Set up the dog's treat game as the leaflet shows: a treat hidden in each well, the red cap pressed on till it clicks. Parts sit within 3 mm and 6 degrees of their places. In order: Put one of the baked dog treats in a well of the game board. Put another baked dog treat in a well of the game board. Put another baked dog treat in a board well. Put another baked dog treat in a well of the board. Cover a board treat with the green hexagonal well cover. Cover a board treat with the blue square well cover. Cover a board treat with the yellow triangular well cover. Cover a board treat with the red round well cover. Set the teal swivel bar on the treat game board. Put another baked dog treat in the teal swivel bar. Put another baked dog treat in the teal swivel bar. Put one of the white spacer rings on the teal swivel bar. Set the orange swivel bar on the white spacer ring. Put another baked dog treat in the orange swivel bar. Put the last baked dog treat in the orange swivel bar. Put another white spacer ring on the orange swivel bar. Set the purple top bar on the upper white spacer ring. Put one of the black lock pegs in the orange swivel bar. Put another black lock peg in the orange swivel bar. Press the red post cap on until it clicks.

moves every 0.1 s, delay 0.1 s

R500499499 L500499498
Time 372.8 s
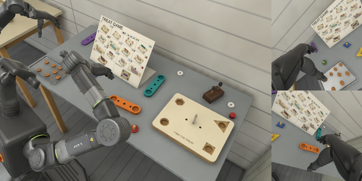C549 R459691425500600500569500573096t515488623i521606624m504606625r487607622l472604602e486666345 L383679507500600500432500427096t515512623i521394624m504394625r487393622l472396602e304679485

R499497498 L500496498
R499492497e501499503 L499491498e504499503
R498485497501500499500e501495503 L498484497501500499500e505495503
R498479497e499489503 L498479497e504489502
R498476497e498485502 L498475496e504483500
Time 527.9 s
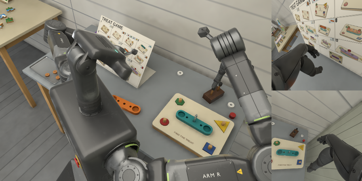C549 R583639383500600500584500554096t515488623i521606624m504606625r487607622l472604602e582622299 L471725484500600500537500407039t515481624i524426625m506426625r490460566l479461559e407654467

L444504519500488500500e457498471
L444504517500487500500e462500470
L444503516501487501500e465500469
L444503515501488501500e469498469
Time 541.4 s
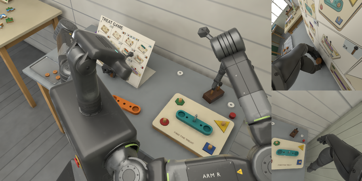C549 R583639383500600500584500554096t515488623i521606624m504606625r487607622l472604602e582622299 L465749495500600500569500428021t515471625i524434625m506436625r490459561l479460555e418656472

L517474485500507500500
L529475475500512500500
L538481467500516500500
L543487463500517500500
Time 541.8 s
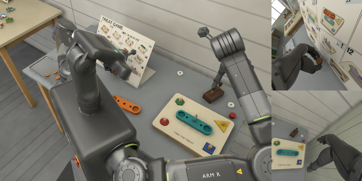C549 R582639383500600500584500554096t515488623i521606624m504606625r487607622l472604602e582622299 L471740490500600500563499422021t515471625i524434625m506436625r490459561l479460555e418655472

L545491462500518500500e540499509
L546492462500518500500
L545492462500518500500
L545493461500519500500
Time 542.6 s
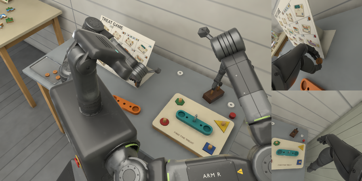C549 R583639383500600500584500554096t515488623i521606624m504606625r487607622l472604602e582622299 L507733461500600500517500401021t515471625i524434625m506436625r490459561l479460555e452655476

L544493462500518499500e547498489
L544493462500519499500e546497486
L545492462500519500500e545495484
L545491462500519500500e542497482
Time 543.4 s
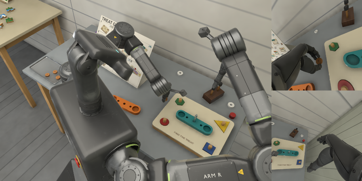C549 R583639383500600500584500554096t515488623i521606624m504606625r487607622l472604602e582622299 L544728431500600500466500406021t515471625i524434625m506436625r490459561l479460555e488654464

L540498465500517499500e529500477
L533503471500514499500e522504481
L521511481500509499500e515507486
L510512491500505499500
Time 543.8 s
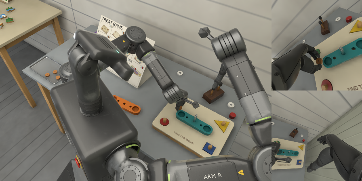C549 R583639383500600500584500554096t515488623i521606624m504606625r487607622l472604602e582622299 L561728417499600500446500416021t515471625i524434625m506436625r490459561l479460555e500654455

hold
hold
hold
hold
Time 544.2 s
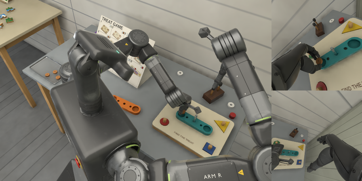C549 R583639383500600500584500554096t515488623i521606624m504606625r487607622l472604602e581622299 L564731415500600500442500419021t515471625i524434625m506436625r490459561l479460555e502656453

hold
hold
L498499501
Lt500494498i500503500m500501500
hold
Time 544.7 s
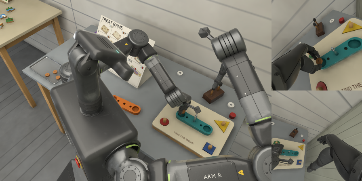C549 R583639383500600500584500554096t515488623i521606624m504606625r487607622l472604602e581622299 L563731415500600500442500418021t515471625i524434625m506436625r490459561l479460555e502656453

hold
L499505499
L499511499
L499513499
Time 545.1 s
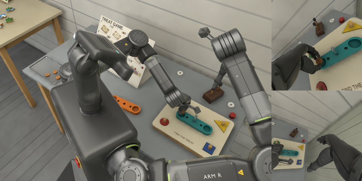C549 R583639383500600500584500554096t515488623i521606624m504606625r487607622l472604602e581622299 L563732415500600500442500418021t514471624i524434626m506435625r490459561l479460555e502656453

L499510499
L499505500
hold
hold
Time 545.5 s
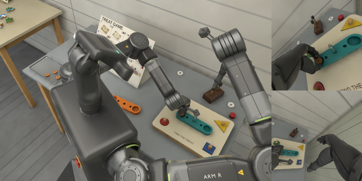C549 R583639383500600500584500554096t515488623i521606624m504606625r487607622l472604602e582622299 L564736415500600500442500419021t514471624i524434626m506435625r490459561l479460555e503659452

hold
Lt501497500i500502500m500501500
Lt500500501i500501500m500501500
Lt500501500i500499500m500499500
Lt500501500i500498500m500498500
Lt500502499i500497500m500497500
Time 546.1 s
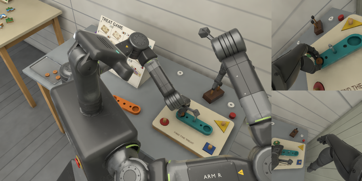C549 R583639383500600500584500554096t515488623i521606624m504606625r487607622l472604602e581622299 L563736415500600500442500419023t514472625i524434626m506435626r490459561l479460555e503659452

Lt500503500i500497500m500497500
Lt500508500i500492500m500492500r500500502l500500502
Lt501509500i499492499m500492499r500501503l500501503
hold
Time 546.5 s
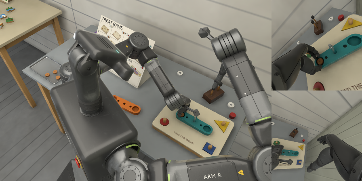C549 R583639383500600500584500554096t515488623i521606624m504606625r487607622l472604602e581622299 L563736415500600500442500419031t514475625i524429626m506430626r490459561l479460555e503659452

Lm500497500r500500502l500501503
Li500499500r500500502
Li500501500r500500502
Li500501500
hold
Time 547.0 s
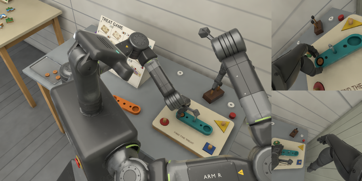C549 R583639383500600500584500554096t515488623i521606624m504606625r487607622l472604602e581622299 L563736415500600500442500418044t515482624i523424625m506423626r490460566l478461559e503659452

hold
L495489503500499500500t500502500i500498500m500499500
L489479508500497500500t500498500i500502500m500503500
L476477519500494500500t500493499i500503500m500504499e481484519
L463484530500491500500t500498500i500502500m500502500e471486526
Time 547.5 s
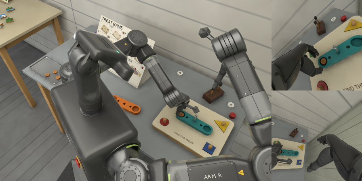C549 R583639383500600500584500554096t515488623i521606624m504606625r487607622l472604602e582622299 L561731417500600500444500417043t515482624i523424625m506425625r490460566l478461560e501657454

L455493537500489500500t500494499i500503500m500503499e463493529
L453498539500488500500t500502500i500501500m500499500e459496529
L453500539500488501500e457499526
L453501539500488501500t500503501i500499500m500499501e454499524
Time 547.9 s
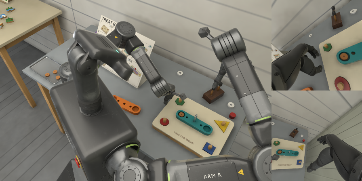C549 R583639383500600500584500554096t515488623i521606624m504606625r487607622l472604602e582622299 L543729431501600500457500410036t515478624i523427625m506427625r490460566l478461560e487653464

L454500538500488500500e452498521
L453500538500488500500e448497519
L453500538500488500500e446499515
L452501537500488501500e444498512
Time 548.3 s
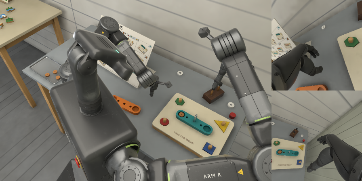C549 R583639383500600500584500554096t515488623i521606624m504606625r487607622l472604602e582622299 L525729447501600500473500404040t515481625i523426625m506426626r490460566l478461560e467653473

L451501536500488501500e444498507
L451501534500488500500
L450500533500488500500
L449500531501488500500
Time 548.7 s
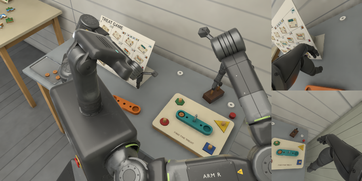C549 R583639383500600500584500554096t515488623i521606624m504606625r487607622l472604602e582622299 L505730461501600499489499401039t515480625i523426625m506426626r490460566l478461560e444652476

L448500529501488501500
L447501527500488501500
L446501526500488500500
L446501524501488500500
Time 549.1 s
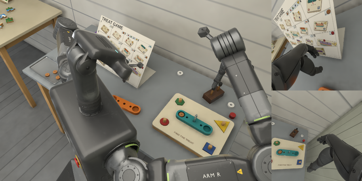C549 R583639383500600500584500554096t515488623i521606624m504606625r487607622l472604602e582622299 L483730473500600499506499400039t515480625i523426625m506426626r490460566l478461560e418653472

L445500522501489500500
L444500521500489501500e445503463
L444500519500489500500e449504460
L443501517500488500500e454505458
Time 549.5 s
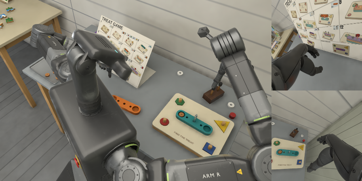C549 R582639383500600500584500554096t515488623i521606624m504606625r487607622l472604602e582622299 L461731482500600499522499402039t515480625i523426625m506426626r490460566l478461560e395654459

L442500515501488500500e459502457
L442500514501489501500e465500457
L442500513500489501500e471498459
L442501512500489500500
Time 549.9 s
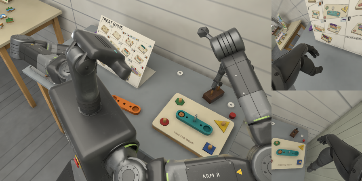C549 R582638383500600500584500554096t515488623i521606624m504606625r487607622l472604602e582622299 L437732488500600500537500407039t515480625i523426625m506426626r490460566l478461560e378655442

L441500511500489500500
L441500511501489500500
L443500511500489500500e487497470
L442500511500489501500
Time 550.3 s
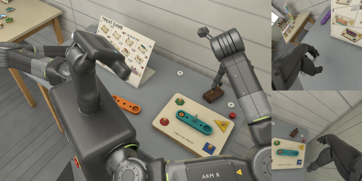C549 R582638383500600500584500554096t515488623i521606624m504606625r487607622l472604602e582622299 L413732492501600500551500414039t515480625i523426625m506426626r490460566l478461560e369653426

L442500511500489501500
L442501511501489501500
L444500511501490500500
L448500510500491500500
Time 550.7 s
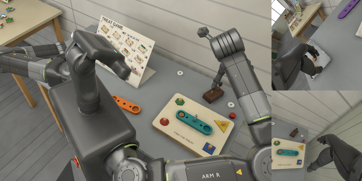C549 R582638383500600500584500554096t515488623i521606624m504606625r487607622l472604602e582622299 L390733497500600500563500422039t515480625i523426625m506426626r490460566l478461560e366652417

L458499508500492500500e498500493
L471499506500494501500e499502497
L486499503
L496499501
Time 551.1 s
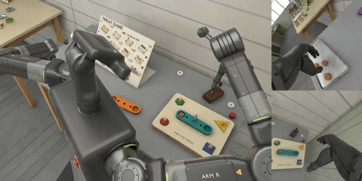C549 R582638383500600500584500554096t515488623i521606624m504606625r487607622l472604602e582622299 L374733499500600499570499429039t515480625i523426625m506426626r490460566l478461560e365651414

hold
hold
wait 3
L503499499
L504498499
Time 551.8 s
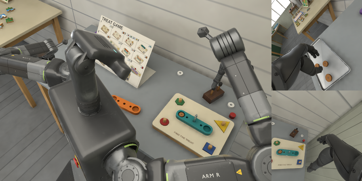C549 R582638383500600500584500554096t515488623i521606624m504606625r487607622l472604602e582622299 L373733500500600500570500429039t515480625i523426625m506426626r490460566l478461560e365651414

hold
hold
hold
L501512500
L501524500
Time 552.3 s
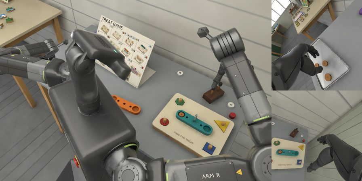C549 R582638383500600500584500554096t515488623i521606624m504606625r487607622l472604602e582622299 L374733499500600500570500429039t515480625i523426625m506426626r490460566l478461560e365651414

L501532500
L501530500
L502522500
L501515499
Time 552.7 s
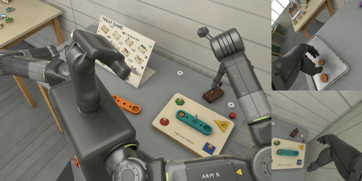C549 R582638383500600500584500554096t515488623i521606624m504606625r487607622l472604602e582622299 L374744500500600499570500429039t515480625i523426625m506426626r490460566l478461560e366656418

L501507499
hold
hold
Lt500496500i500502500m500503500
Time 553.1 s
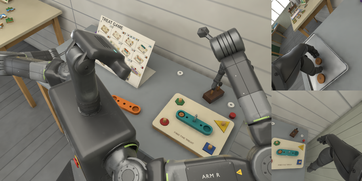C549 R582638383500600500584500554096t515488623i521606624m504606625r487607622l472604602e582622299 L374748499500600500570500429039t515480625i523426625m506426626r490460566l478461560e367658419

Lt500490500i500508500m500509500
Lt500487500i500512500m500513500
Lt500492500i500511500m500508500
Lt500495499i500501500m500502499r500500499l501500499
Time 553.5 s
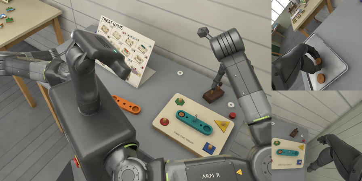C549 R582638383500600500584500554096t515488623i521606624m504606625r487607622l472604602e582622299 L374748499500600500570500429023t515472625i524434626m506435626r490460566l478461560e367658419

Lr500500498l501499498
Lr500500497l501500497
Lt501494499i500503499m500504499r500500497
L501499500l500500498
hold
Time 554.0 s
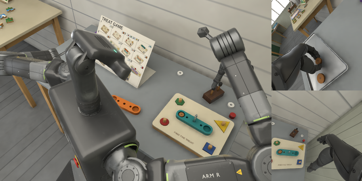C549 R582638383500600500584500554096t515488623i521606624m504606625r487607622l472604602e582622299 L374749499500600500570500429022t515471625i524434625m507434625r490460563l479461557e367658419

Lr500499498l500499499
hold
L501494500
L501486500
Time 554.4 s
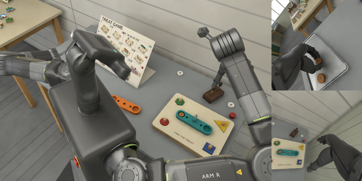C549 R582638383500600500584500554096t515488623i521606624m504606625r487607622l472604602e582622299 L374748499500600499570500429022t515471625i524434625m507435626r490459561l479460555e367658419

L504474499e497491492
L508462498501501500500
L518456495501503500500
L531457492500506500500
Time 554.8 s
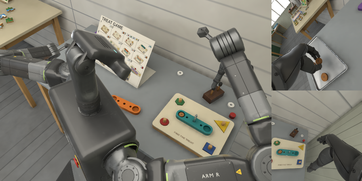C549 R582638383500600500584500554096t515488623i521606624m504606625r487607622l472604602e582622299 L375737499500600500570500428022t515471625i524434625m507435626r490459561l479460555e366655416

L545466489499508500500
L554479487499510500500
L559490486500511500500
L560496486500511500500e504505515
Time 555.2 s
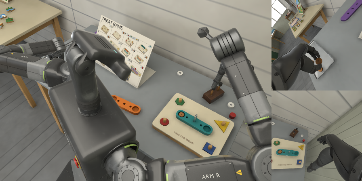C549 R582638383500600500584500554096t515488623i521606624m504606625r487607622l472604602e582622299 L393726495500600500561500421022t516471625i524434625m507435626r490459561l479460555e365648414

L560498485500511500500e506506520
L560499485500512500500e509507525
L560500485500512500500e512507530
L560499485499511499500
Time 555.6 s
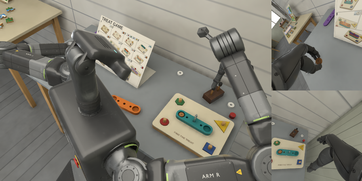C549 R582639383500600500584500554096t515488623i521606624m504606625r487607622l472604602e582622299 L417725489500600501547501412022t516471625i524434625m507435626r490459561l479460555e368650422

L560499485499511499500
L559499485499511500500
L559499485500511500500
L561499485500511500500t499494498
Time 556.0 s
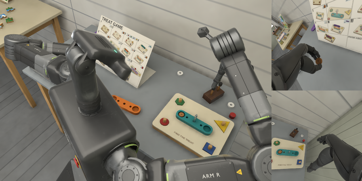C549 R582638383500600500584500554096t515488623i521606624m504606625r487607622l472604602e582622299 L440725484500600500534500406022t516471625i524434625m507435626r490459561l479460555e375652437

L560499485500511500500
L560499485500512500500
L559499485500512500500
L559499485500511500500
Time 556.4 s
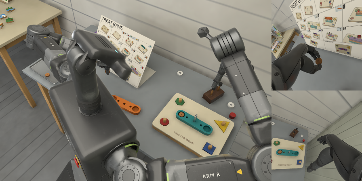C549 R582639383500600500584500554096t515488623i521606624m504606625r487607622l472604602e582622299 L465725478500600500518500402022t515471624i524434625m507435626r490459561l479460555e391653456

L558499485499511500500
L559499485500511499500
L559499484500511499500e561496523
L558499484500511500500e562496517
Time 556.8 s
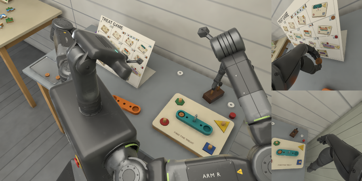C549 R583639383500600500584500554096t515488623i521606624m504606625r487607622l472604602e582622299 L488726473500600500503500400022t515471624i524434625m507435626r490459561l479460555e414654470

L559498485500512500500e562497511
L558499484500511500500
L558499484500511500500
L558498484500511499500
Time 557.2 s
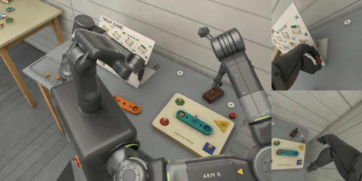C549 R583639383500600500584500554096t515488623i521606624m504606625r487607622l472604602e582622299 L512726467500600500487500401022t515471624i524434625m507435626r490459561l479460555e439653476

L559498485500512499500t501494499e552499495
L557498485500511499500e550498492
L558498484500512499500e549499489
L557498483500512499500e547502486
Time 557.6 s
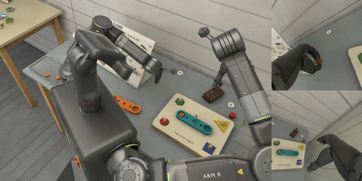C549 R583639383500600500584500554096t515488623i521606624m504606625r487607622l472604602e582622299 L536726462500600500472500404022t515471625i524434625m507435626r490459561l479460555e460652475

L556498482500512500500e545501484
L555499480500512499500e543502482
L555499477500514499500e543503479
L553498474501515499500e539503478
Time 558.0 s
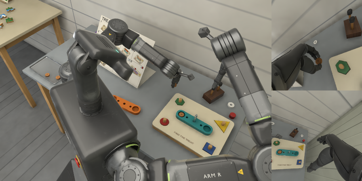C549 R583639383500600500584500554096t515488623i521606624m504606625r487607622l472604602e582622299 L559726454500600499456499410022t515471625i524434625m507435626r490459561l479460555e479653469

L551498470501516499500e538504476
L548499465500517499500e535504475
L543499460500518499500e533504474
L536498456500519499500e527504476
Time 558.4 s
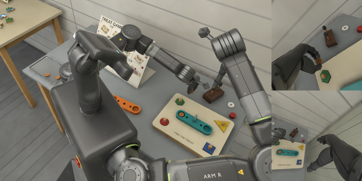C549 R583639383500600500584500554096t515488623i521606624m504606625r487607622l472604602e582622299 L580725442499600500437499422022t515471625i524434625m507435626r490459561l479460555e494654460

L527499451500520499500e523504478
L518499447500521499500e518502481
L511499445500521499500e515502483
L506499443500521499500e514502483
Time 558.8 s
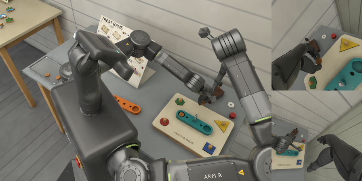C549 R583639383500600500584500554096t515488623i521606624m504606625r487607622l472604602e581622299 L591725422500600500418500443022t515471625i524434625m507435626r490459561l479460555e504655450

L504502444500520500500e515503481
L504505446500520500500e515505480
L503510456499516500500e513508482
L501514471499510499500
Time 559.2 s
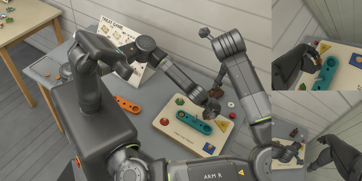C549 R583639383500600500584500554096t515488623i521606624m504606625r487607622l472604602e582622299 L593727400500600500405500468022t515471625i524434625m507435626r490459561l479460555e511656443

L499513487500505499500
L499507496
hold
hold
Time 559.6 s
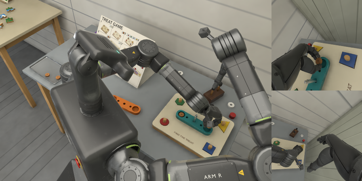C549 R583639383500600500584500554096t515488623i521606624m504606625r487607622l472604602e581622299 L594732395500600500403500475022t515471625i524434625m507435626r490459561l479460555e513659439

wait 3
L497498501
L496498501
hold
L498499501
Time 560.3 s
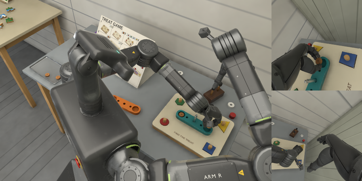C549 R583639383500600500584500554096t515488623i521606624m504606625r487607622l472604602e581622299 L593731394500600500403500475022t515471625i524434625m507435626r490459561l479460555e513659440

hold
hold
L498500500
L498504499
L497509498
